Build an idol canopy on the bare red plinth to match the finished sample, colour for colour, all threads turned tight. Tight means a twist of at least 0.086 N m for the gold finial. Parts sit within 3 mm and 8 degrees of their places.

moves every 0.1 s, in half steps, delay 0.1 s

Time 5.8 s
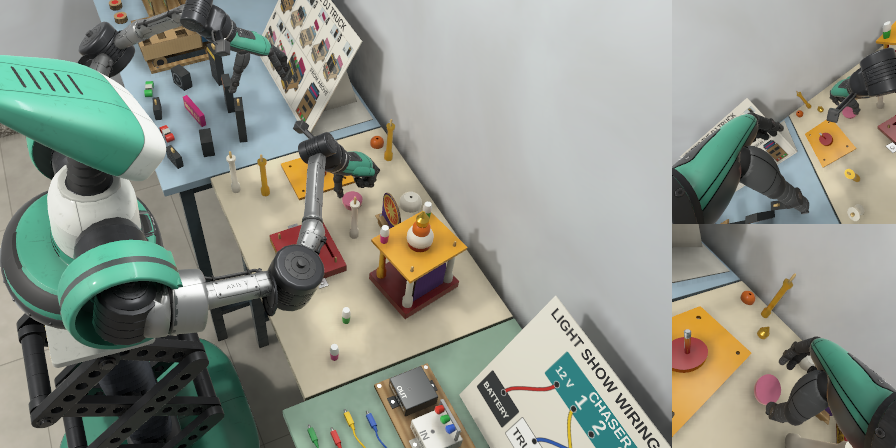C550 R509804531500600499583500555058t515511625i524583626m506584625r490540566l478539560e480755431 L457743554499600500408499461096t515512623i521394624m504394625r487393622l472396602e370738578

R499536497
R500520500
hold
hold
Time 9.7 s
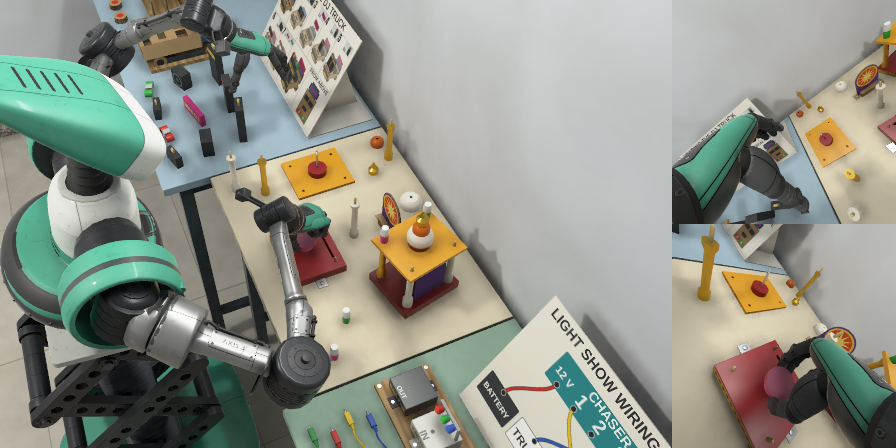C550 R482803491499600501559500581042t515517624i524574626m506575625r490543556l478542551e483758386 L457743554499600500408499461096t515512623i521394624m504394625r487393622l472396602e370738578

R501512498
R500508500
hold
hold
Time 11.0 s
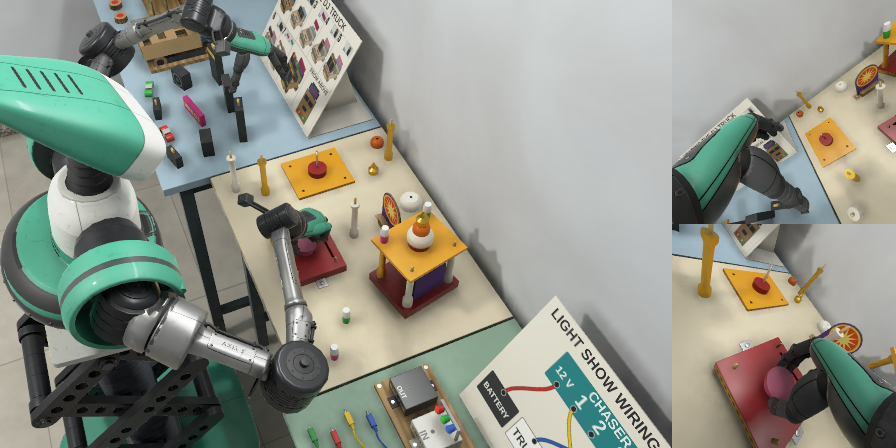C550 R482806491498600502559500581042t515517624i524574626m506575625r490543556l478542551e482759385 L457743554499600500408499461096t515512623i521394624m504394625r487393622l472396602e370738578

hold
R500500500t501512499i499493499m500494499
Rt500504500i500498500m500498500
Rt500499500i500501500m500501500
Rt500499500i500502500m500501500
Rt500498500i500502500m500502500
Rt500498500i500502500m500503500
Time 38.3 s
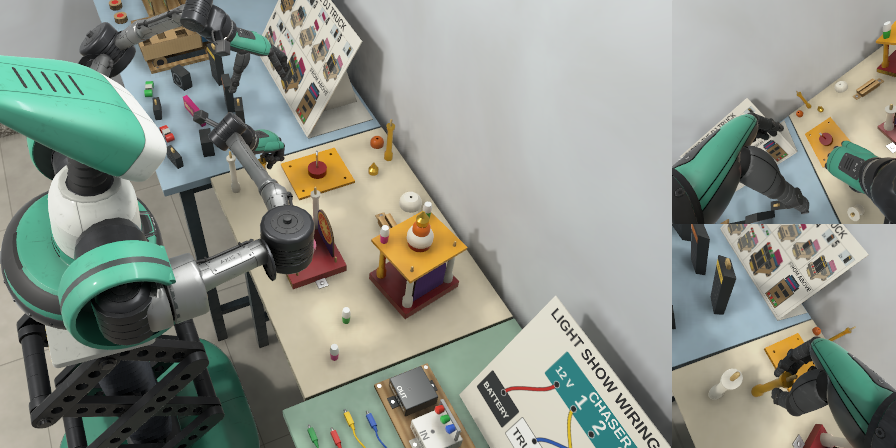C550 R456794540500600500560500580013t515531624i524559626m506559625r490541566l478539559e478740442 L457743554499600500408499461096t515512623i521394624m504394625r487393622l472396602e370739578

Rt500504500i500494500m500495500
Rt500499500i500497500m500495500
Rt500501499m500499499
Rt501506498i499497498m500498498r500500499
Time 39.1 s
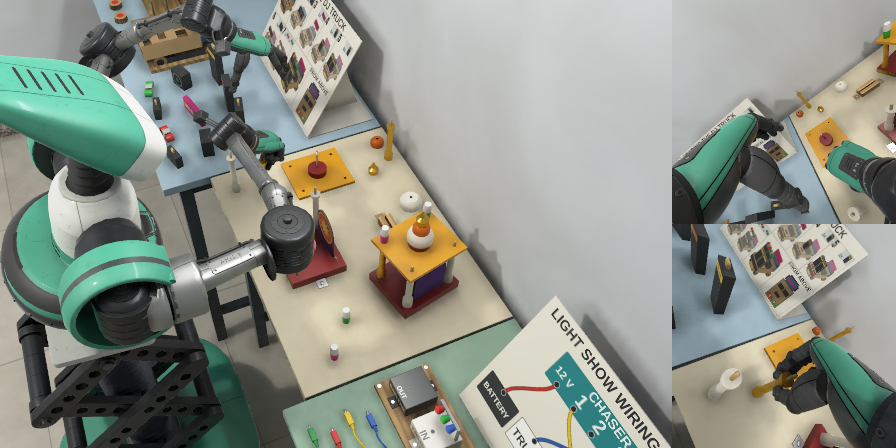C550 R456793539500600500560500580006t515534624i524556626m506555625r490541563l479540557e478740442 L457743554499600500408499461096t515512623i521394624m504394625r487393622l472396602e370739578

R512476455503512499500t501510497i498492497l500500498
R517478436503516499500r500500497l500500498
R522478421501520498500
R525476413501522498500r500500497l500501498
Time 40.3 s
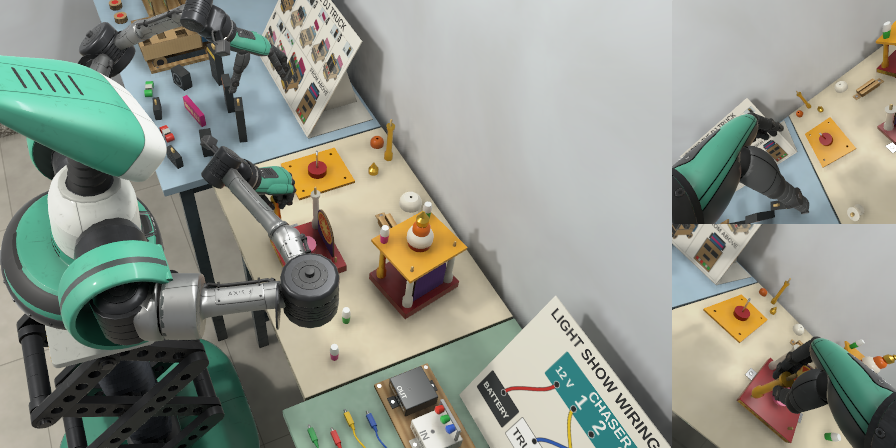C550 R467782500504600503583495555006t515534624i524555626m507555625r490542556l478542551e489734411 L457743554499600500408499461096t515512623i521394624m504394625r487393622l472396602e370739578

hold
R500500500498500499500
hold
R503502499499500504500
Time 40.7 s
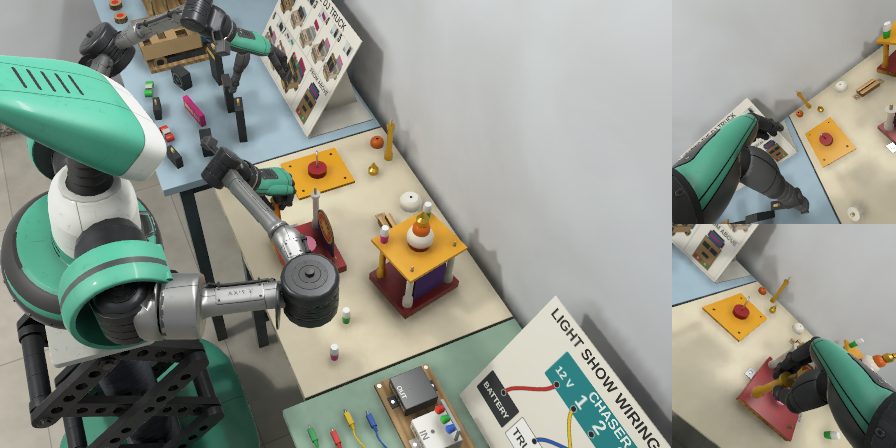C550 R467783500504600502583495555006t515534624i524555626m507555625r490542556l478542551e489734411 L457743554499600500408499461096t515512623i521394624m504394625r487393622l472396602e370739578

R503504499500500506500
R500506500
R500506500
R500508500
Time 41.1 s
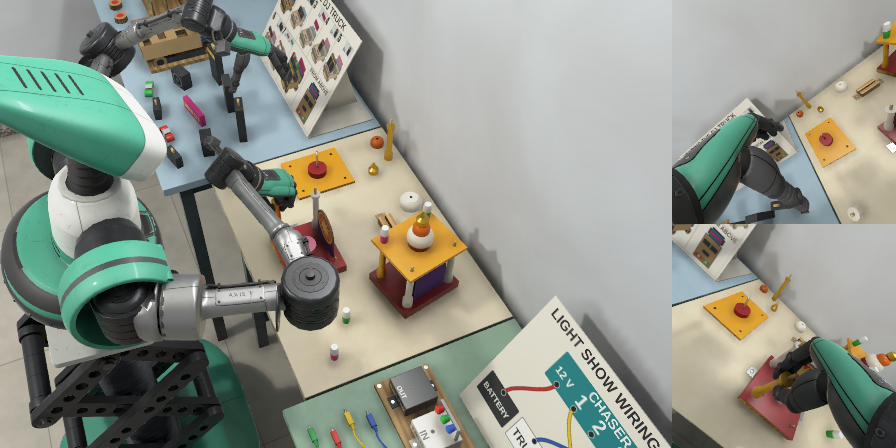C550 R467784500502600502584497555006t515534624i524555626m507555625r490542556l478542551e489735410 L457743554499600500408499461096t515512623i521394624m504394625r487393622l472396602e370739578

R500510500
R500508500
hold
Rt502510497i498493497r500501499
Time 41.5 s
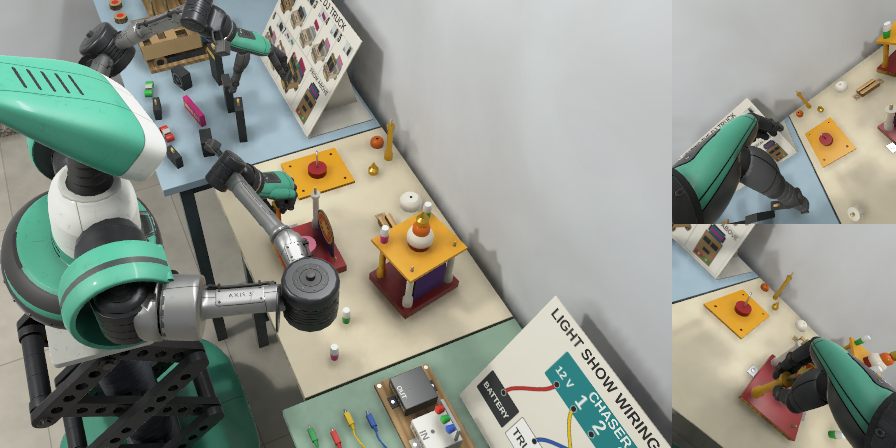C550 R467786500502600502584498555006t515534624i524555626m507555625r490542556l478542551e489736410 L457743554499600500408499461096t515512623i521394624m504394625r487393622l472396602e370739578

R498498499
R498500499
R500510500
R500520500499500497500
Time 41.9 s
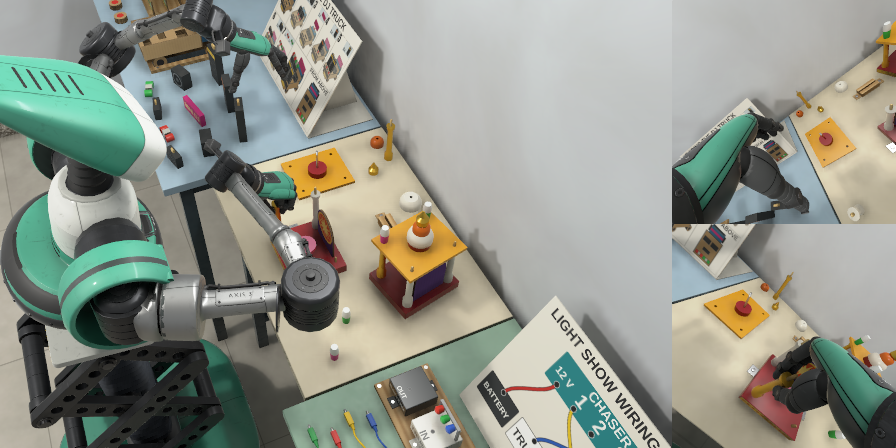C550 R467786500502600502584497555006t515534624i524555626m507555625r490543556l478542551e489736410 L457743554499600500408499461096t515512623i521394624m504394625r487393622l472396602e370739578

R498516499
hold
hold
hold
Rt501505499i499497499m499498499 L493480513
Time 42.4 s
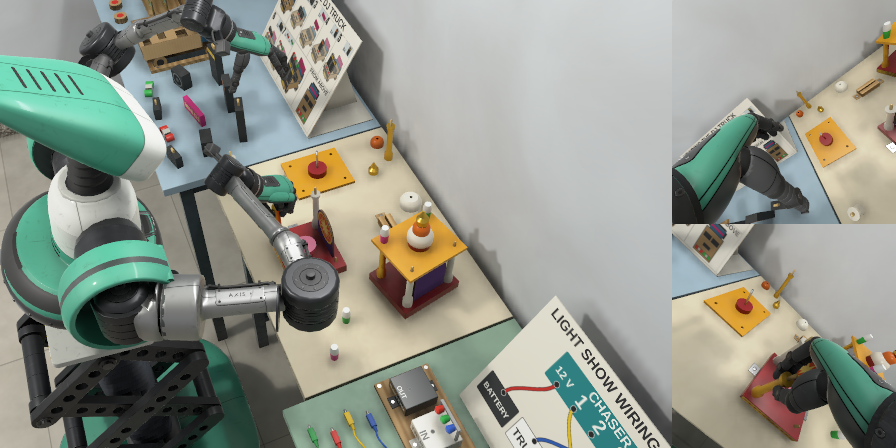C550 R467788500503600502584497555006t515534624i524555626m507555625r490543556l478542551e489737411 L457743554499600500408499461096t515512623i521394624m504394625r487393622l472396602e370739578

R502500501t500501500i500499500m500499500 L485460524
Rt500499500i500501500m500501500 L482452527
Rt500498500i500502500m501502500 L484454526
Rt500498500i500503500m500503500 L490472516
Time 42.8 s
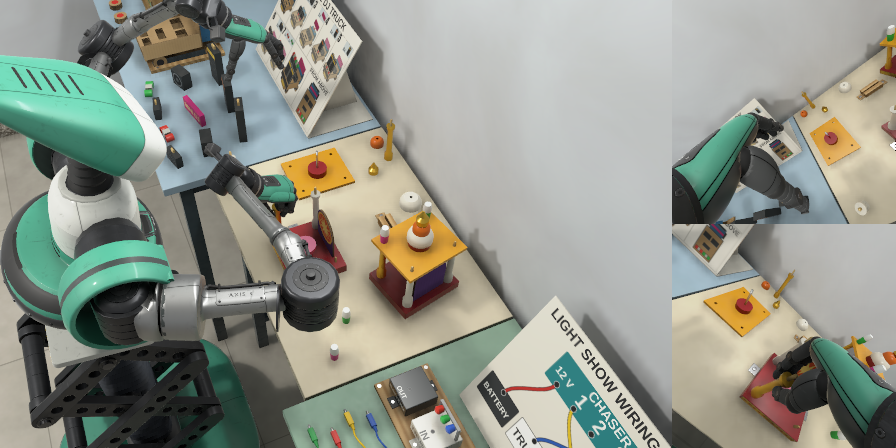C550 R467788500503600502584497555008t515533625i525556626m507555626r490543556l478542551e489737411 L455736558499600500408499461096t515512623i521394624m504394625r487393622l472396602e370737578

Rt500497500i500503500m500503500
Rt500492500i500510500m500511500r500499504l501498502
R500496500t500491500i499512500m500512500r500499503l500499503
R500482500t500494500r500498507l501498505
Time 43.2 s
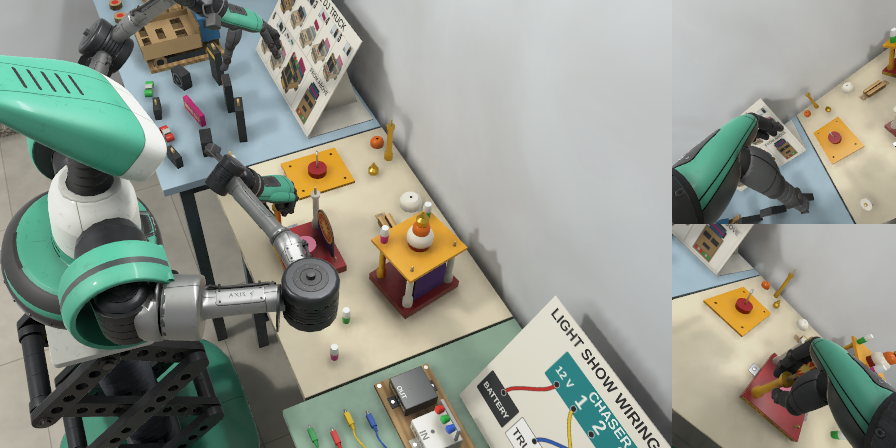C550 R467788500503600502584497555016t515529625i525560626m507560625r490542556l478542551e489737411 L454733560499600500408499461096t515512623i521394624m504394625r487393622l472396602e370736578

R498464499t500498500r500499504l500499503
R497446503500498500500
R492440510500494500500r500500502l500500502
R481460529500484500500r500500502
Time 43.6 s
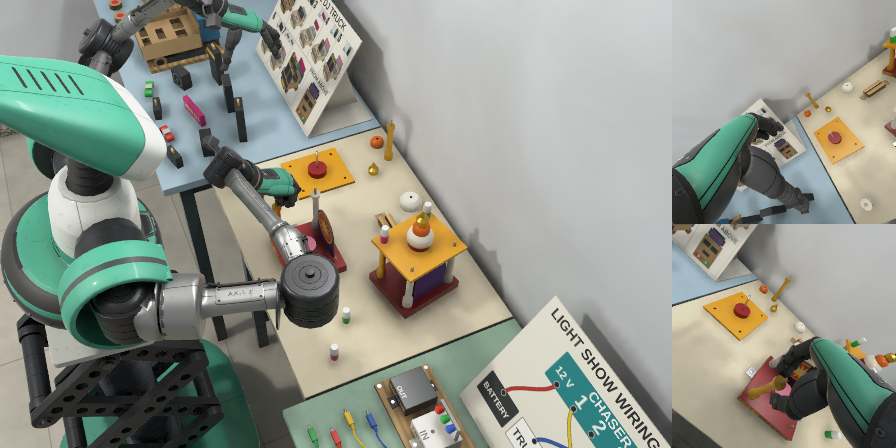C550 R467781500503600502583497555031t515523625i524570626m507570625r490541562l478540556e489734411 L454733560499600500408499461096t515512623i521394624m504394625r487393622l472396602e370736578

R468486548497472501500r500500502
R460498558497466501500r500500502l500500502
R459502560500464500500r500500502
R459502560500464500500
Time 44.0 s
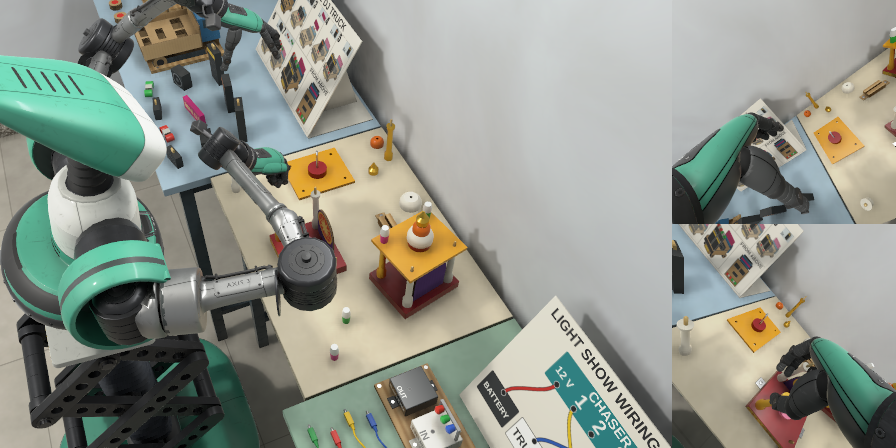C550 R461776509502600501572498569031t515523625i524570626m507570625r490541564l478540558e488731418 L454733560499600500408499461096t515512623i521394624m504394625r487393622l472396602e370736578

R458502559499466502500l501499501
R458500559499466502500
R459502560500466500500
R459502560502464501500
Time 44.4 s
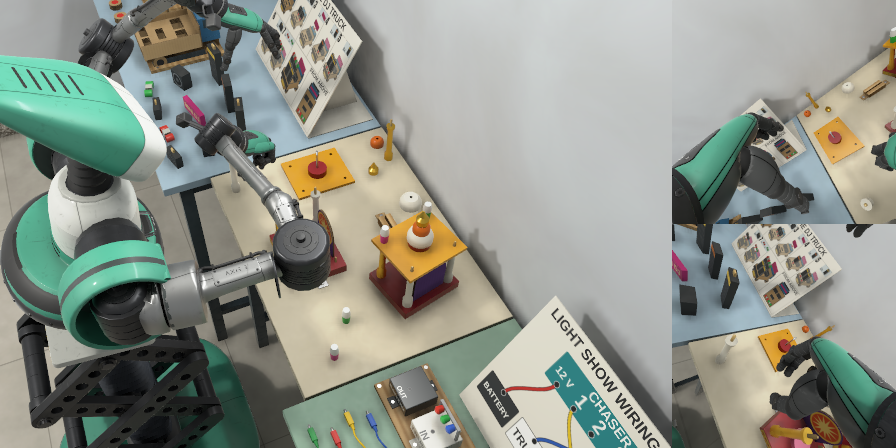C550 R452777522501600500551500586031t515523625i524570626m507570625r490541566l479539560e485731428 L454733560499600500408499461096t515512623i521394624m504394625r487393622l472396602e370736578

R459502560502464501500
R460502558500466500500
R461502556499468502500
R467506545501474503500e480490533
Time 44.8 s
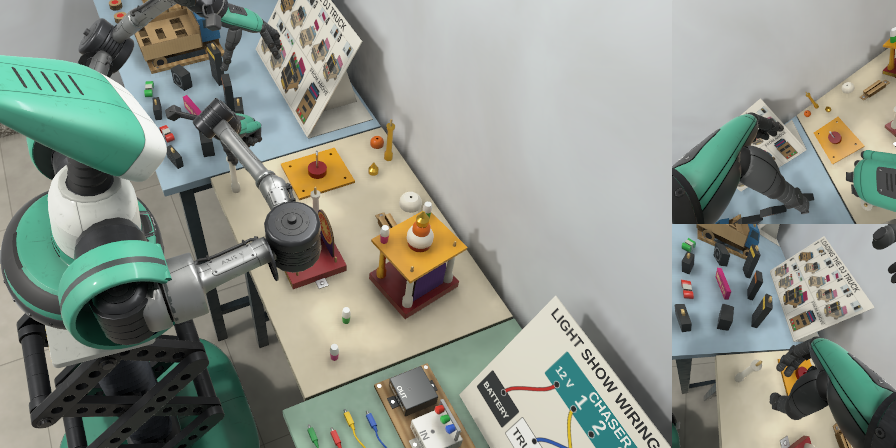C550 R443777535501600499527500596031t515523625i524570626m507570625r490541566l479539560e481732438 L454733560499600500408499461096t515512623i521394624m504394625r487393622l472396602e370736578

R478510532502480501500e486488522
R490508516
hold
hold
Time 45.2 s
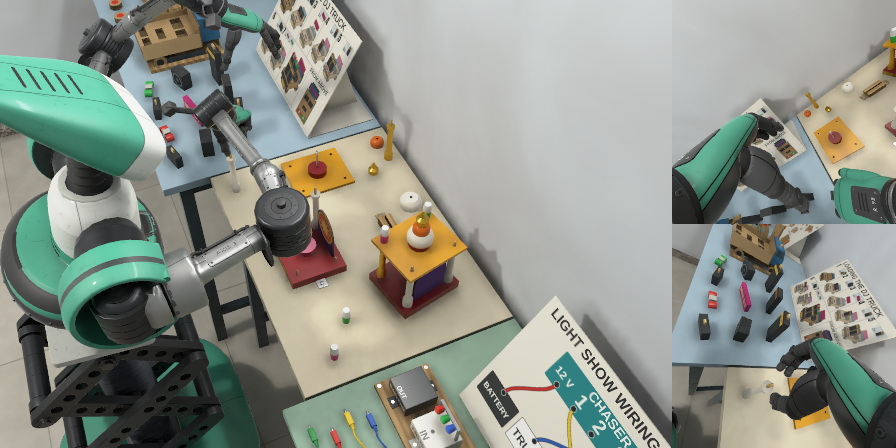C550 R437779543501600499512501599031t515524625i524570626m507570625r490541566l479539560e477731444 L453733560499600500408499461096t515512623i521394624m504394625r487393622l472396602e370736578

hold
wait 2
L500498500
hold
hold
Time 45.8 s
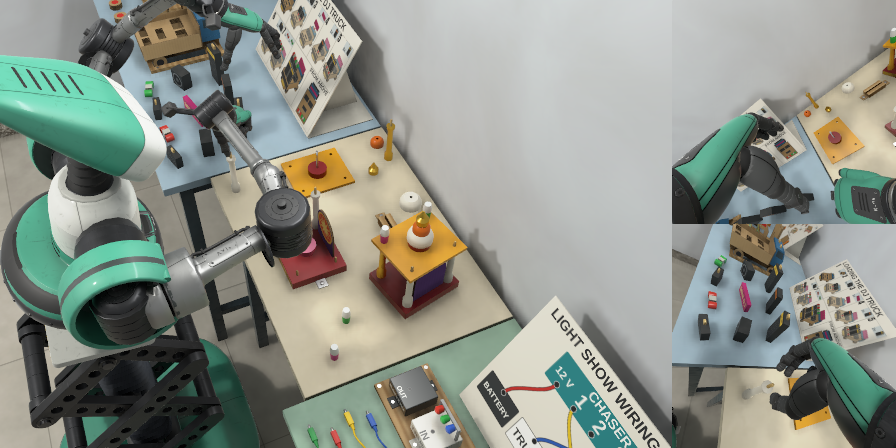C550 R438779543501600499512500599031t515524625i524570626m507570625r490541566l479539560e477731443 L454732560499600500408499461096t515512623i521394624m504394625r487393622l472396602e370736578

L498500499
hold
hold
R498524499 L500498500
R498546499500498500500
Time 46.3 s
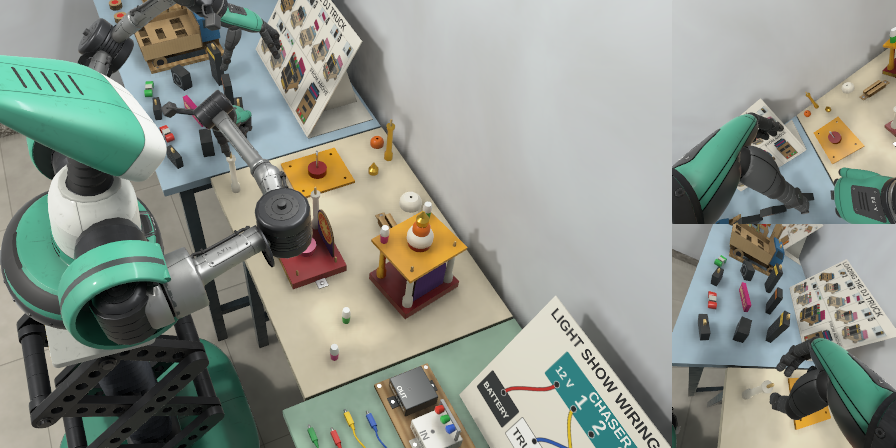C550 R438779543501600499512500599031t515524625i524570626m507570625r490541566l479539560e477731443 L453733560499600500408499461096t515512623i521394624m504394625r487393622l472396602e370736578

R498552499
R500548500
R500540500e498536499
R500530500e496544499
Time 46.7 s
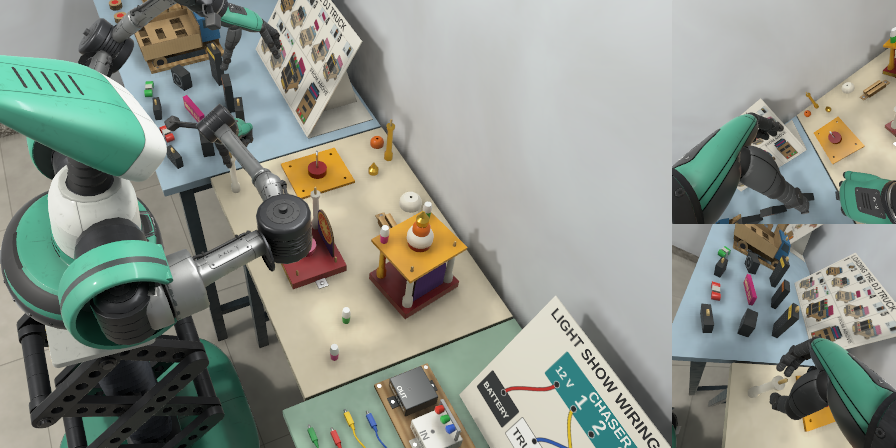C550 R437789542501600499511501599031t515524625i524570626m507570625r490541566l479539560e477735444 L453732560499600500408499461096t515512623i521394624m504394625r487393622l472396602e370736578

R500518500e498528499
Re500510500
hold
hold
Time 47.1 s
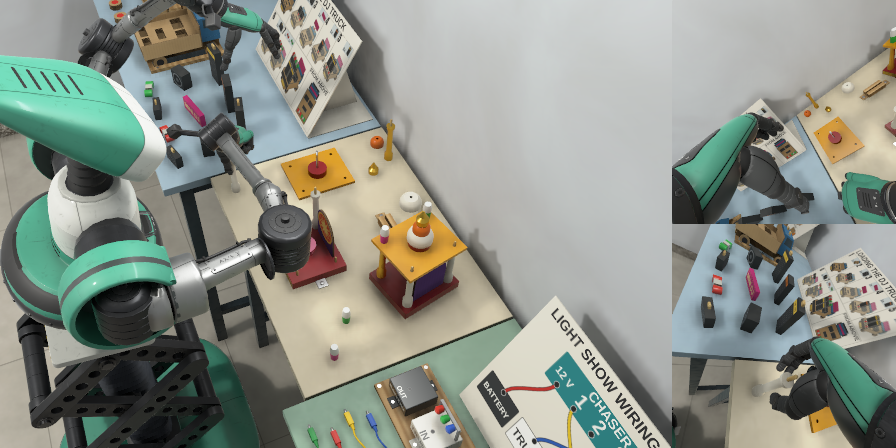C550 R437794543501600499511500599031t515524625i524570626m507570625r490541566l479539560e477742443 L453733560499600500408499461096t515512623i521394624m504394625r487393622l472396602e370736578

Rt500503500i500496500m500497500
Rt500506500i500493500m500495500
Rm500495500
Rt500505500i500493500m500494500
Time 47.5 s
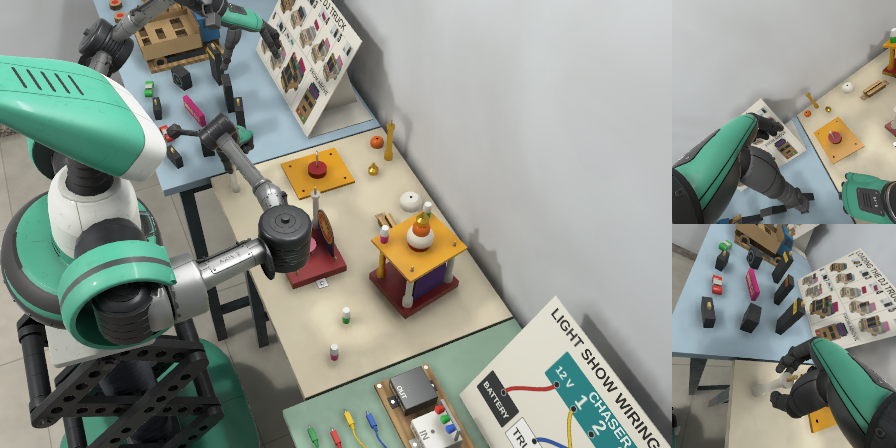C550 R437794543501600500511500599024t515527625i524566626m507567626r490541566l479539560e477742443 L453732560499600500408499461096t515512623i521394624m504394625r487393622l472396602e370736578

Rt500505500i500493500m500494500
Ri500493500m500494500
Rt500505500i500493500m500494500
Rt500505500i500493500m500494500
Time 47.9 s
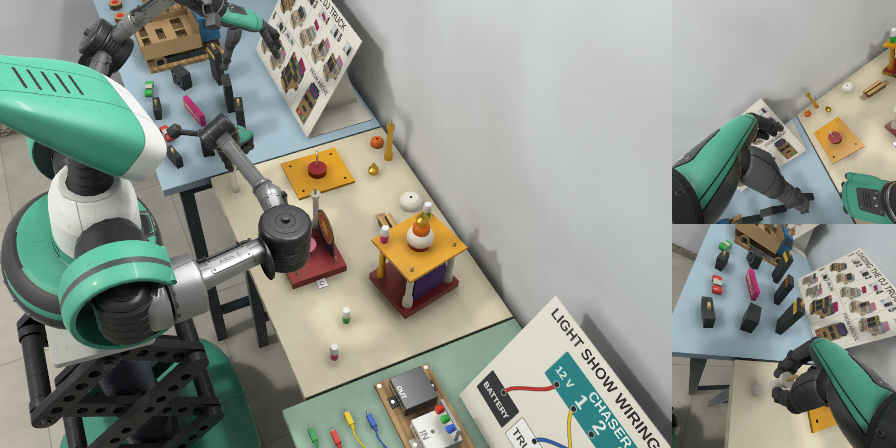C550 R437794543501600500511500599011t515532625i524558626m507560626r490541566l479539560e477741443 L453732560499600500408499461096t515512623i521394624m504394625r488393622l472396602e370736578

Rt500503500i500493499m500494500
Rt500504499i499496499m499498499
Rt501509497i499496498m499498498r500500499l500501499
Rt502514495i498496498m499496497r500500497l501500497
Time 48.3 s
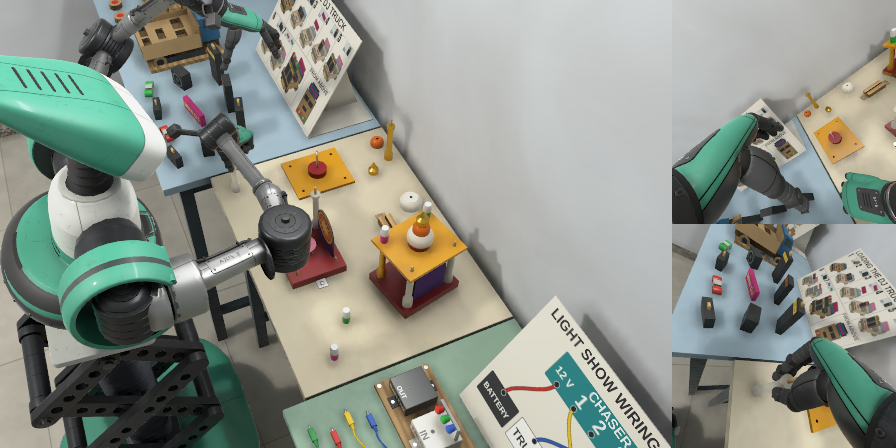C550 R437794543501600500511500599007t515533625i524554626m506556626r490541566l479539560e477741443 L453732560499600500408499461096t515512623i521394624m504394625r487393622l472396602e370736578

R501498496i499495497m500495497
R503490486500504500500i498494497m500494497r500500497l501500497
R504480470500508500500r500500497l501500497
R508478443500514500500
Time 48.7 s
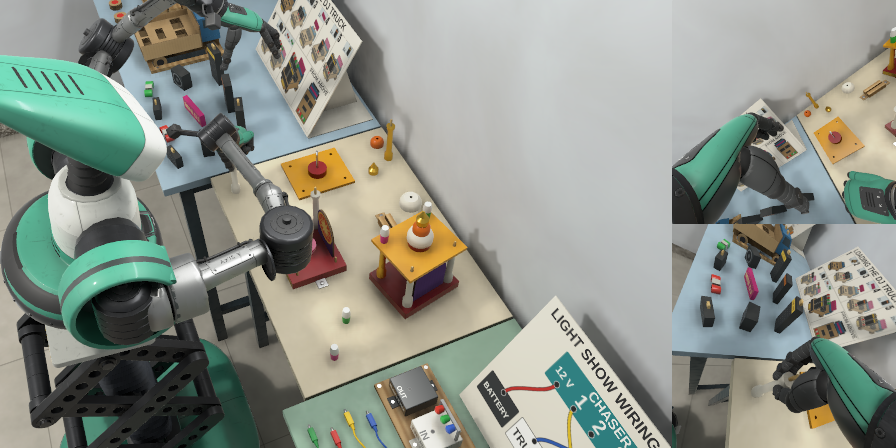C550 R438792541501600500513500599005t515535624i524554625m506557625r490540562l479539556e477741442 L453732560499600500408499461096t515512623i521394624m504394625r487393622l472396602e370736578

R512482419500518500500t501511497r500500497l500500498
R515484404501522498500i499494498r500500497l500500498
R517484398501524498500
R516482397500524500500r500501497l500501498
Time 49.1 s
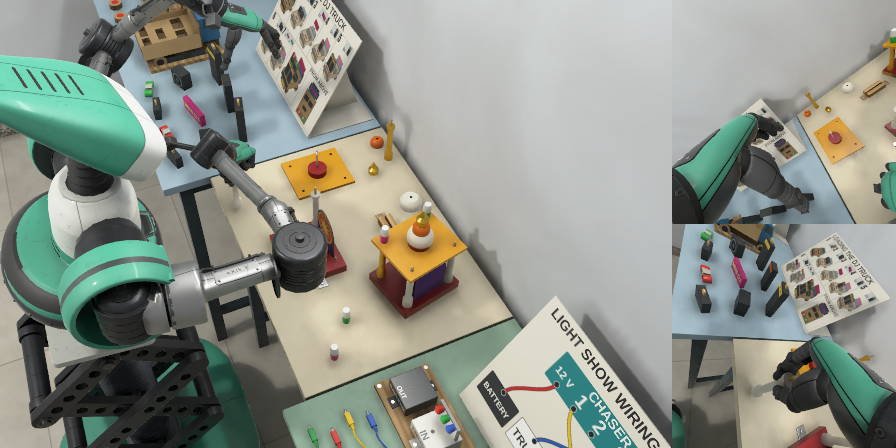C550 R441788523501600501528499596005t515535624i524554625m506557625r490540559l479539554e484738431 L453732560499600499408499461096t515512623i521394624m504394625r487393622l472396602e370736578

R517482398498524499500e521496425
R527482401498524499500
R538482405498524499500
R554480415498524499500r499501499l500501499
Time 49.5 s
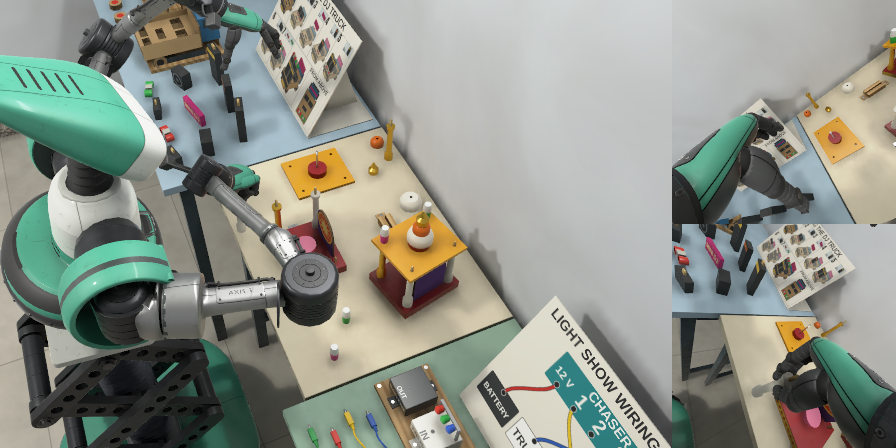C550 R446784501502600502545498589005t515535624i524554626m506557625r490541557l479540552e489737413 L453732560499600499408499461096t515512623i521394624m504394625r487393622l472396602e370736578

R569480427500524500500
R582480442500526500500
R592480456498526499500r500502499l500501500
R599480472499524497500
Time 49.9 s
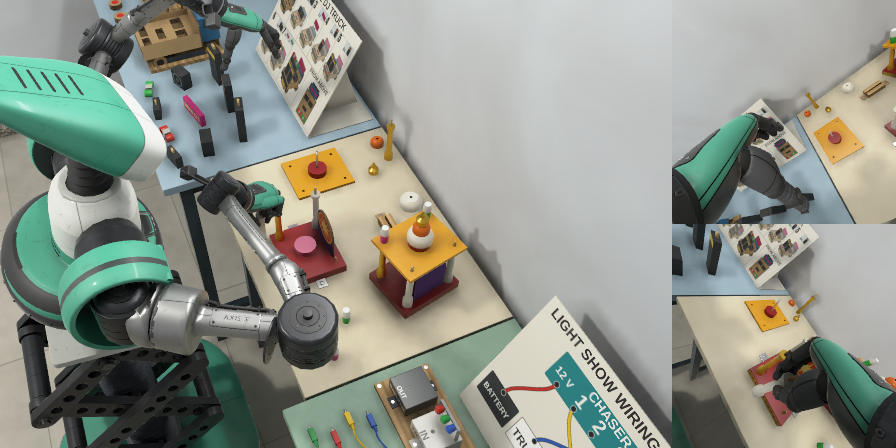C550 R462780486502600502561497579005t515535624i524554626m506557625r490542556l478541551e489735392 L453732560499600500408499461096t515512623i521394624m504394625r487393622l472396602e370736578

R602482481501524498500
R602484483501524498500
R601486485501524498500
R595496489501524498500
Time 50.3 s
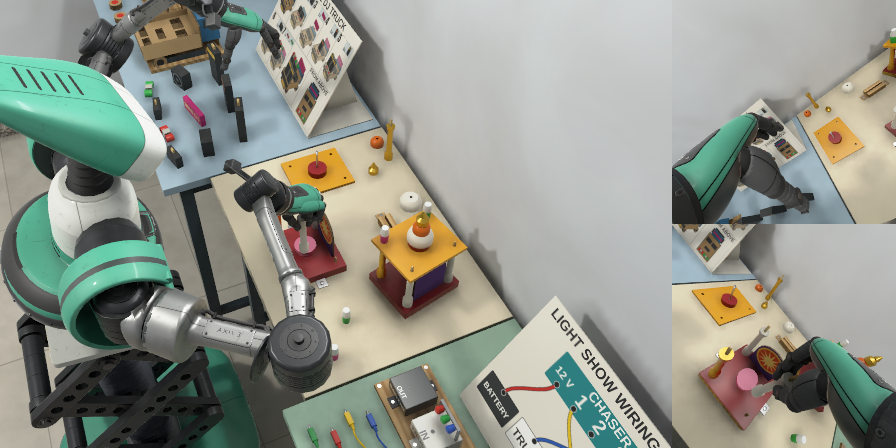C550 R484777482503600502574497567005t515535624i524554626m506557625r490543556l478542551e486733381 L453732560499600500408499461096t515512623i521394624m504394625r487393622l472396602e370736578

R585510494501522498500
R552528502501516498500
R521536507501508498500
R504526508501504498500
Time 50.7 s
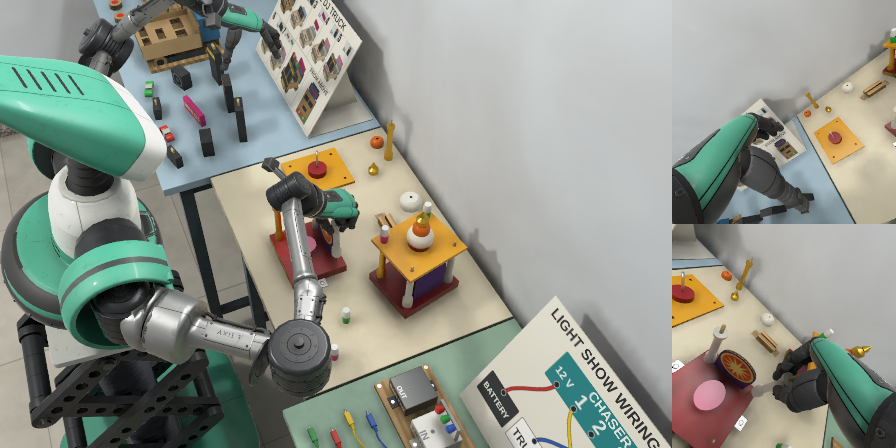C550 R500780481504600501583496556005t515535624i524554626m506557625r490543556l478542551e486735380 L454732560499600500408499461096t515512623i521394624m504394625r487393622l472396602e370736578

hold
hold
hold
R496502505497500503500
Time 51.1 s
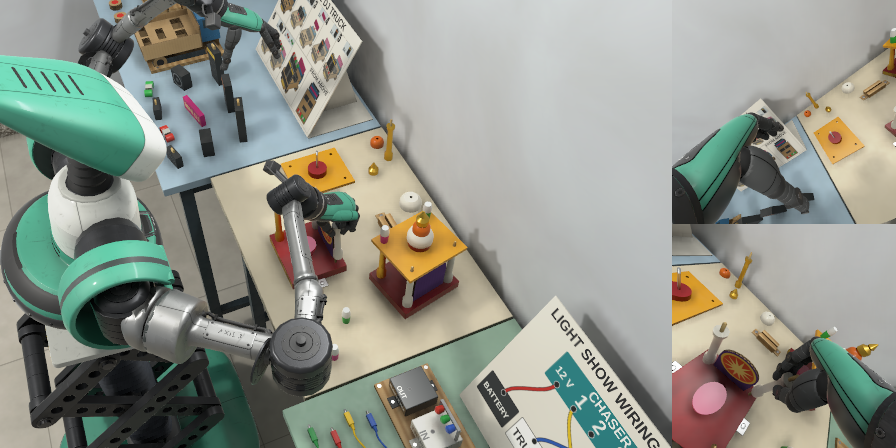C550 R500782482505600502583495555005t515535624i524554626m506557625r490543556l478542551e486736381 L453732560499600500408499461096t515512623i521394624m504394625r487393622l472396602e370736578

R494506511492500504500
R497506509
R499508504
R498510499
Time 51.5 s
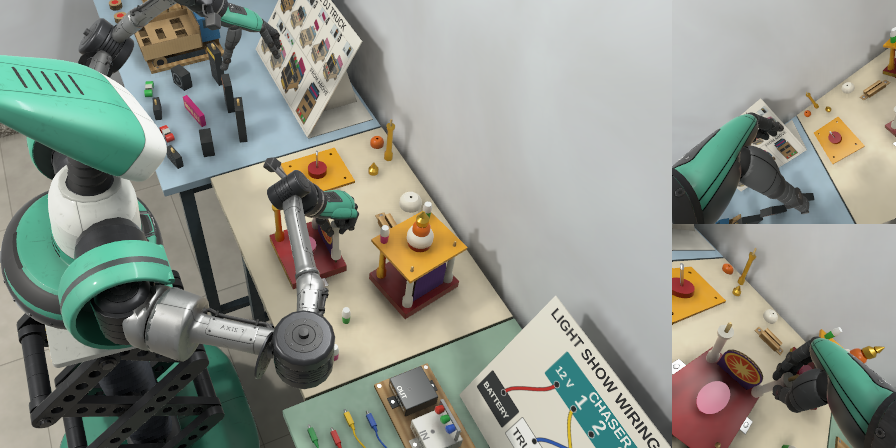C550 R499784484503600498584498555005t515535624i524554626m506557625r490543556l478542551e487736384 L453732560499600500408499461096t515512623i521394624m504394625r487393622l472396602e370736578

R499510497
hold
hold
hold
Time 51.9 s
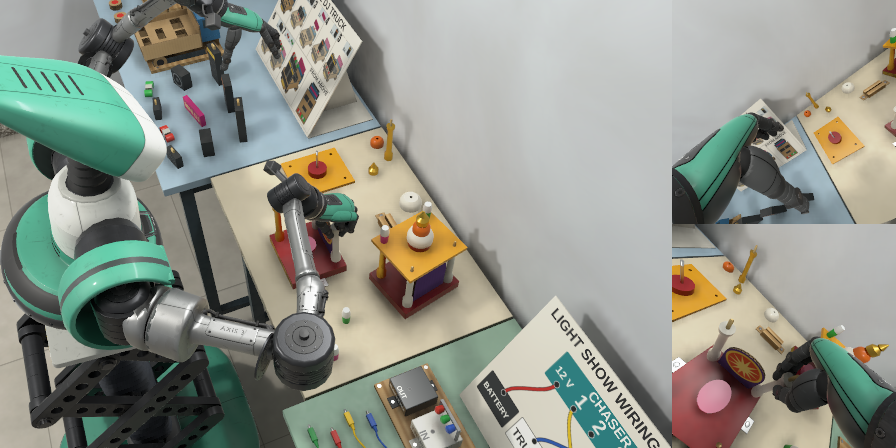C550 R499786483503600498584498555005t515535624i524554626m506557625r490543556l478542551e487737384 L453732560499600500408499461096t515512623i521394624m504394625r487393622l472396602e370736578

R500512500
R500522500
R500516500499500502500
Rt500511496
